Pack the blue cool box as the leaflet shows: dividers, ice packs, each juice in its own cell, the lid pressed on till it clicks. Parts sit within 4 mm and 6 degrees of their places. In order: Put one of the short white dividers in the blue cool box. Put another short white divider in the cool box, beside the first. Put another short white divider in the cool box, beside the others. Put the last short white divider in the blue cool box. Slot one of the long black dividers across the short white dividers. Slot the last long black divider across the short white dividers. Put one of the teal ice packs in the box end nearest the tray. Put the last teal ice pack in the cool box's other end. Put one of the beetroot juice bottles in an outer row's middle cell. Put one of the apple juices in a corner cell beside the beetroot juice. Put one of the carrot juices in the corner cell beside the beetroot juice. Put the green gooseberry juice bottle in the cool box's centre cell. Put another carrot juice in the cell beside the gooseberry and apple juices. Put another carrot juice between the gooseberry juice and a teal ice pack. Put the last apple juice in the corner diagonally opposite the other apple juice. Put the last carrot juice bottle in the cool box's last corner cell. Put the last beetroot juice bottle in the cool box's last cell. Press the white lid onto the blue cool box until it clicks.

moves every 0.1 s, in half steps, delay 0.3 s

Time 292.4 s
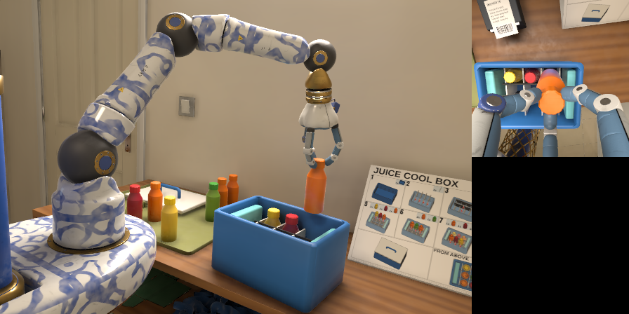C512 R553549473512598513536508407027t500480645i520512646m482511646e465479470

R500536500
R500528500
R499522499
R499512499m533483477
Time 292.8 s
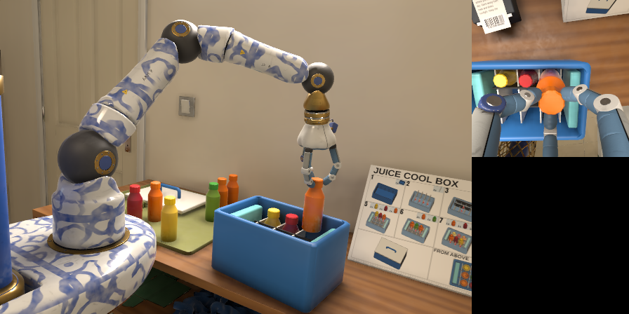C512 R553561473511599512536507407027t500480645i520512646m482511646e467482473

hold
hold
hold
R499522501
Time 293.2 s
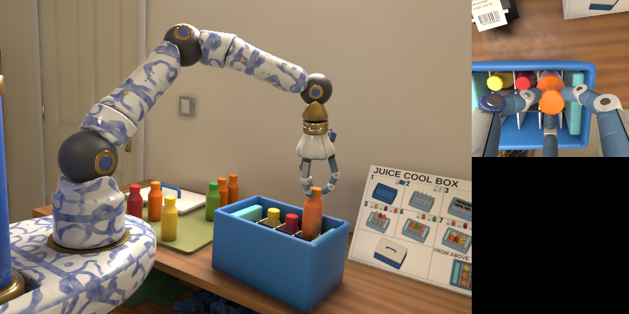C512 R553566473511599512536507407027t500480645i520512646m482511646e467483473

R499548501
R501566499
R500570497
R499562499
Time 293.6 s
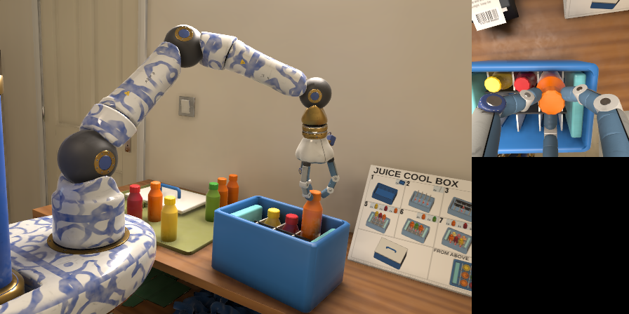C512 R553571473511599512536507407027t500480645i520512646m482511646e468484474

R500546500
R499532499
R499522499t500518491i474485484m526487485
Rt500506497i490495496m510495496
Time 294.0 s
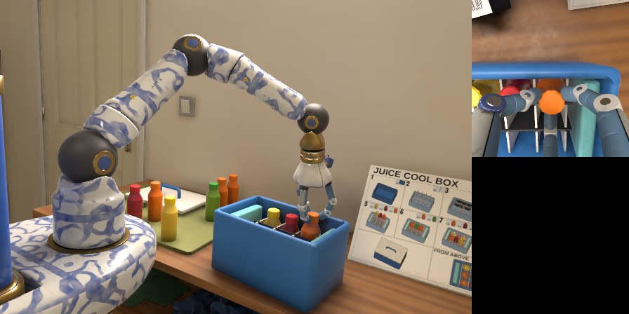C512 R553585473511599512536507407027t500480645i520512646m482511646e472489476

Rt500499500i500501500m499500500
R500500500t500499500i500501500m499500500
Rt500499500i501501500m499501500
Rt500498500i501501500m499501500
Rt500498500i501501500m498501500
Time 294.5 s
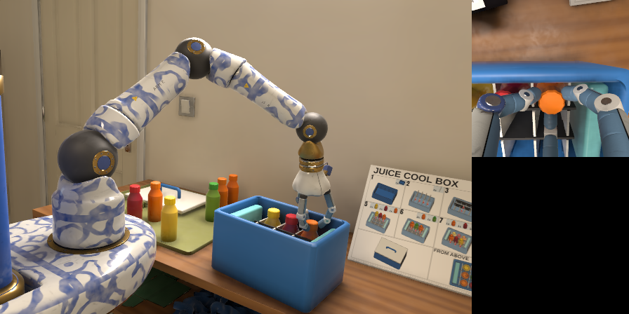C512 R553588473511599512536507407032t500477646i522513647m480512647e473490476

Ri501501499
hold
Rt500499500m498501500
Rt500498501i500500501
hold
R500498500
Rt500499500m499500500
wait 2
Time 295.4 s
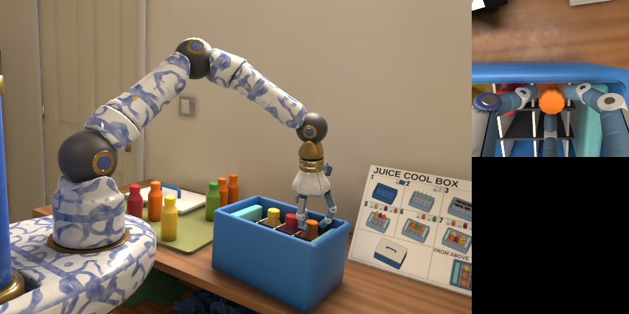C512 R553588473511599512536507407038t500473647i524514647m477514647e473490476

R500478500i501500500
R496456504t500498500i502501500m498501500
R482448521499500501500t500496500i504502500m497502500e470482507
R466452543e456482516
R449470565497500503500
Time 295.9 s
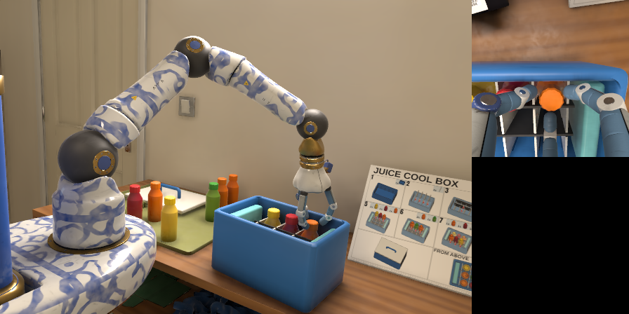C512 R552583473512599512536507407040t500472647i524514647m476514647e471488476

R438484579496500504500
R435492585
R432492585499502504500
R432492585497502506500
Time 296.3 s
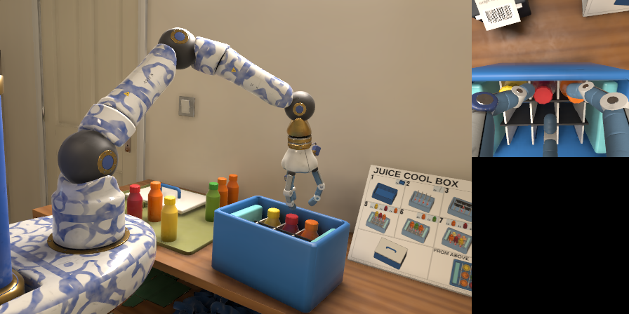C512 R542576486510599510536506407047t500469647i527516647m473515647e460484480

R434494584496500504500e449506528
R434494584496500504500e451510527
R432492585499500504500e455510523
R434492584499500504500
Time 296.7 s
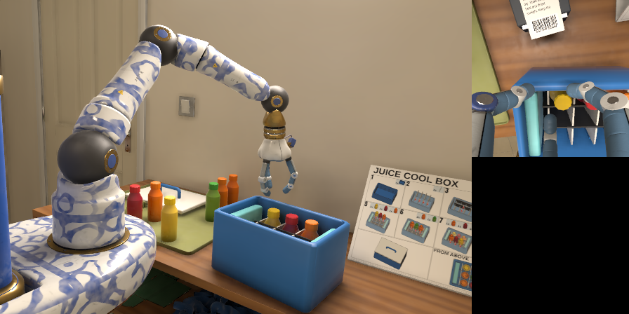C512 R527574505507599507535504406047t500469647i527516647m473515647e447484486

R432494585497500506500
R432494585496500504500
R434492584497500503500
R434492584499502504500
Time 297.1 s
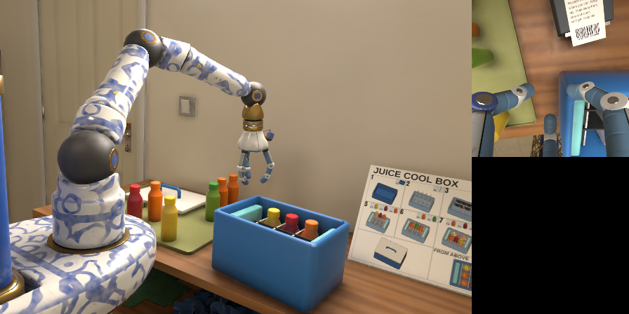C512 R512573524505600505534503406047t500469647i527516647m473516647e438486490

R434494584499502504500
R434494584499500504500
R435494579499500504500
R446494565497500503500e490532524
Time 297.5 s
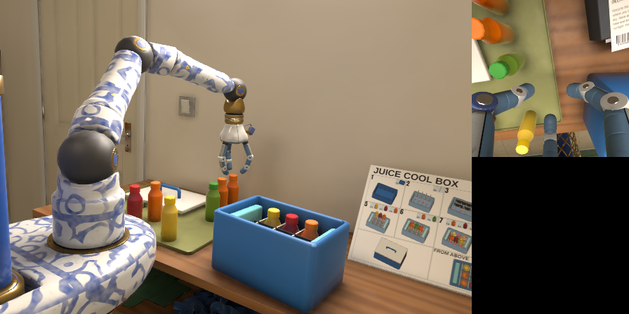C512 R498571543503600502533501406047t500469647i527516647m473516647e431491495

R462496547e494526520
R480498526500500503500
hold
hold
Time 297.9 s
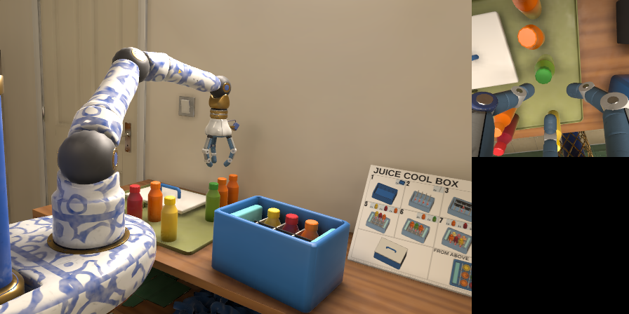C512 R486570558501600499533499406047t500469647i527516647m473516647e429497500

R501520499
R501542499
R503554500
R504556499
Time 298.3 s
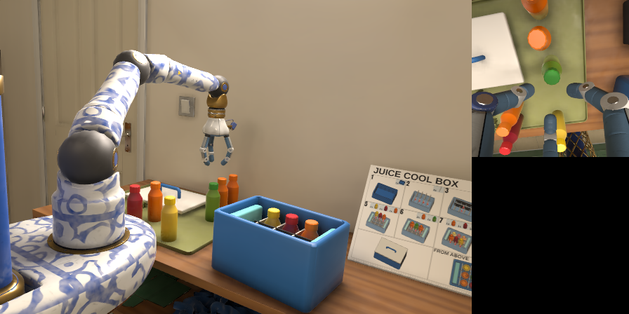C512 R485571559500600500533500406047t500469647i527516647m473516647e429498501

R501550499
R500540500t500502500i498498500m502499500
R501536499t500504499i494496498m506497498
R501530499t500502500i498499500m502499500
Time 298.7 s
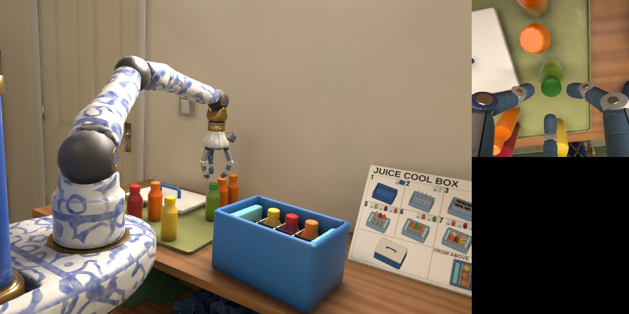C512 R486583559500600500533500406047t500469647i527516647m473516647e429502503

R500518500
hold
hold
Rt500503500i497498500m503498500
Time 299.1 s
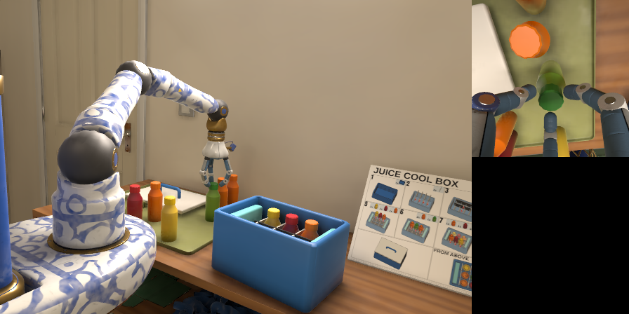C512 R486590559500600500533500406041t500471646i525514647m476514646e429504504

Rt500505500i495497500m505497500
Rt500505500
Rt500505500i495497500m505497500
Rt500505500i500500499m505497500
Rt500501500i497499499m502499499
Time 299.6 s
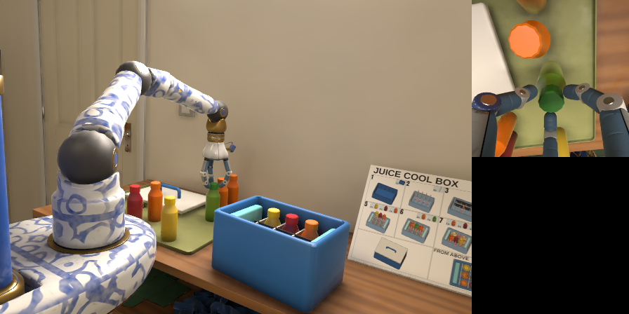C512 R486590559500600500533500406034t500475647i522513647m479512647e429504504

Rt500510495i484491492m514492492
Rt500518490i474485485m524486485
Rt500519490i474485485m524486485
hold
Ri476486486
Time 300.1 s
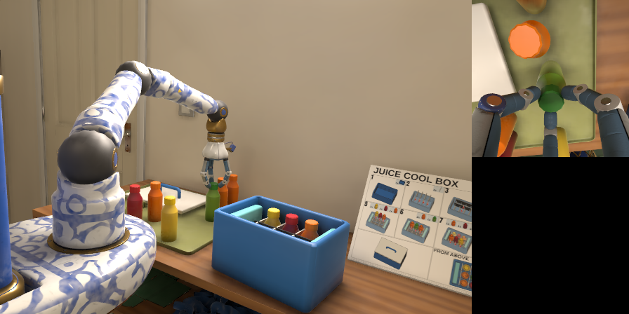C512 R486590559500600500533500406028t500478646i520511646m481511646e429504504

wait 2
R500476500
R500450500
R499430499e496478487
R500416500t500519491i474485485m526486484e497476486
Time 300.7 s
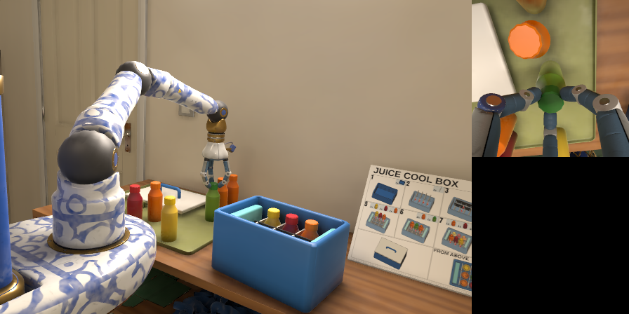C512 R486590559500600500533500406027t500479646i519511646m481511646e429504504

R500404500t500522489i471484482m529484481
R500394497t500524487i469482479m531482478
R501394496t500525486i467481477m533482476
R504400490
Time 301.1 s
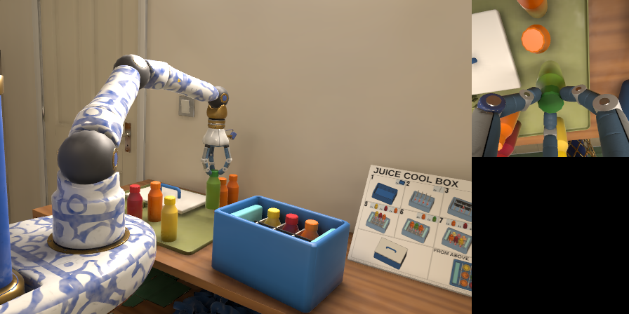C512 R486573559500600500533500406027t500479646i519511646m481511646e429498500

R521422465
R538448433
R546474416e497462466
R549492408e497466466
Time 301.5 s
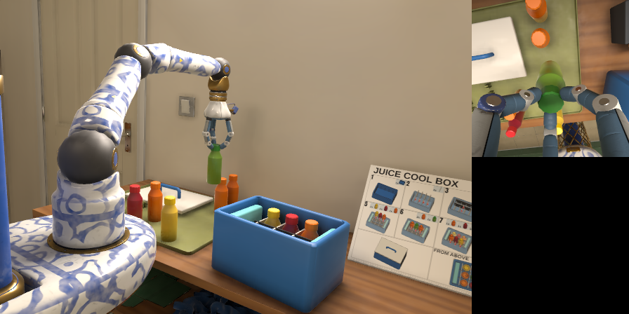C512 R487551557500600500533500406027t500479646i519511646m481511646e432491495

R551498406499498499500e503468466
R552498405
R551498406
R551498406
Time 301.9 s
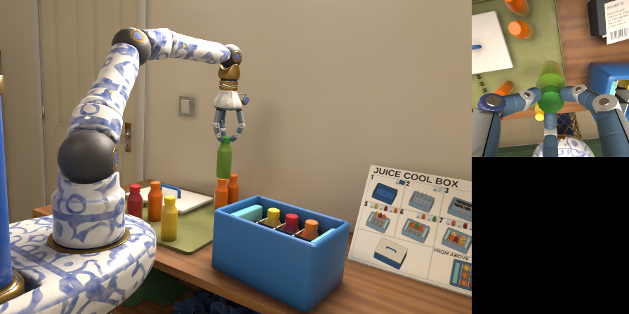C512 R497546538500600501533501406027t500479645i519511646m482511646e432482487

R552498408
R551498406
R551498406497498500500
R551498406
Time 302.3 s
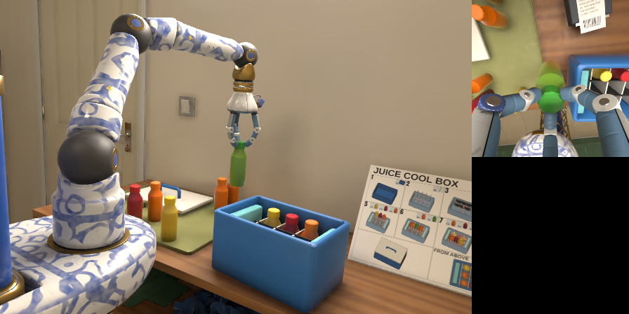C512 R508546517500600500534500406027t500479645i519511646m482511646e436476479

R552496408
R551496406e531494483
R551498406e532498484
R549500411500498500500e535500484
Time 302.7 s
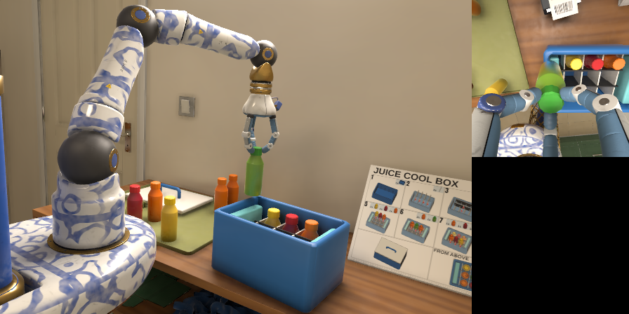C512 R519546496500600500535500406027t500479645i519511646m482511646e442473473

R539498426
R527498448499500499500
R514498474
hold
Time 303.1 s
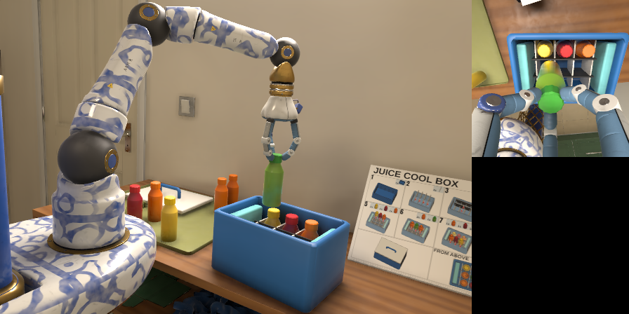C512 R530546476499600500536501407027t500479645i519511646m482511646e450473470

R500498500
hold
R500500500
R500520500
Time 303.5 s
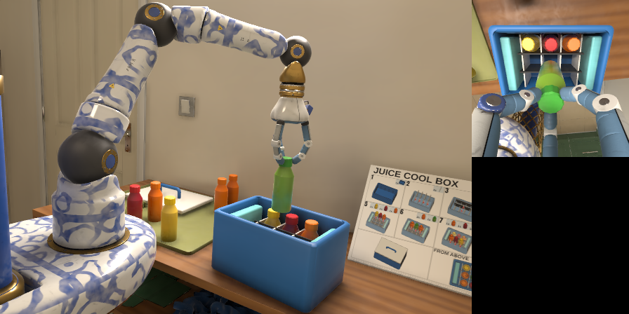C512 R533546471500600500536500407027t500479645i519511646m482511646e452473469

R500542500499500499500
R501554499
R500558500
R500548500i467482477
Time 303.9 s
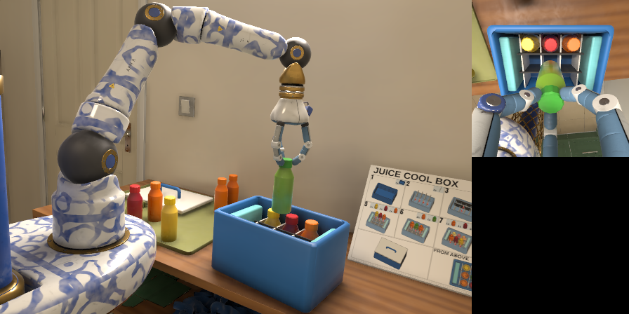C512 R533549471500600500536500407027t500479645i519511646m482511646e452474470

R500532500
R499526499
R500522500
R500512500
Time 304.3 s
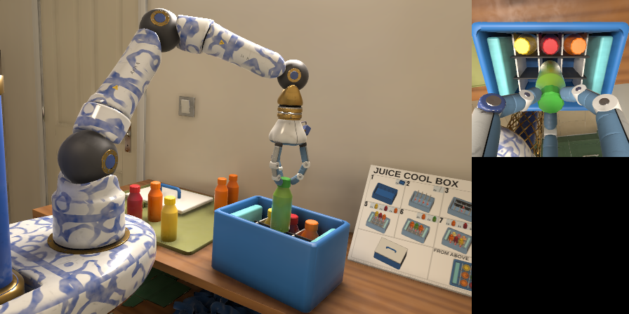C512 R533561471500600499535499407027t500479645i519511646m481511646e454476473

hold
hold
hold
R500522500
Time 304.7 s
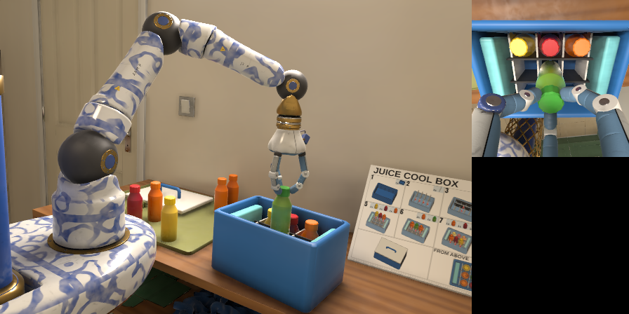C512 R533565471500600499536499407027t500479645i519511646m481511646e455477474

R500548500
R501564499
R500570500
R500562500
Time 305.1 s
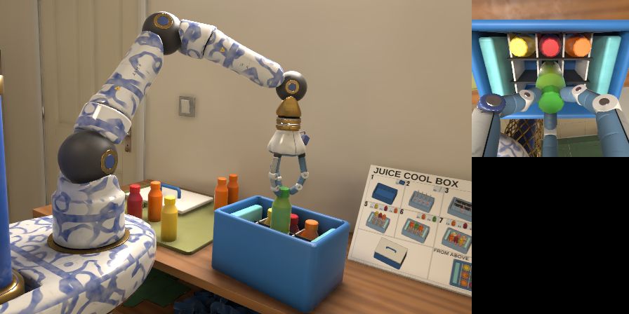C512 R533569471500600499536499407027t500479645i519511646m481511646e456478475

R500548500e514522517
R500532500
R500520500t500519491i474486485m526486484
R499508499t500507497i490495496m510495496
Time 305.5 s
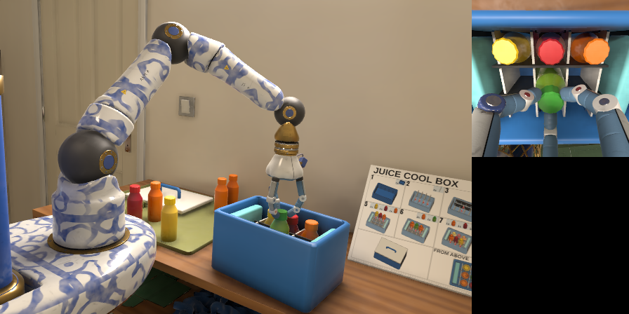C512 R533583471500600499536499407027t500479645i519511646m481511646e461484479

Rt500499500i501500500m499500500
Rt500499500i501500500m499500500
Rt500499500i501501500m499501500
Rt500498500i501501500m499501500
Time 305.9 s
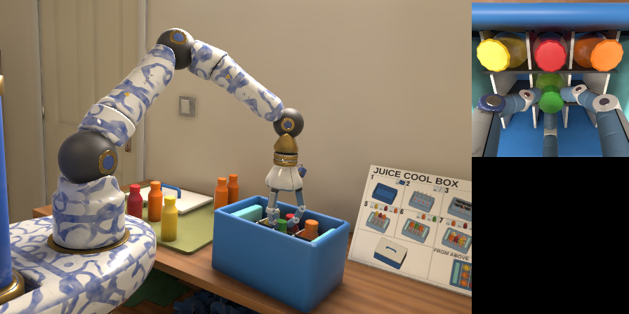C512 R533587471500600499536499407029t500478646i520512647m481511647e462485480

R500500500t500495500i504502500m495503500
Rt500494500i504502499
Rt500496501
Ri501501500
hold
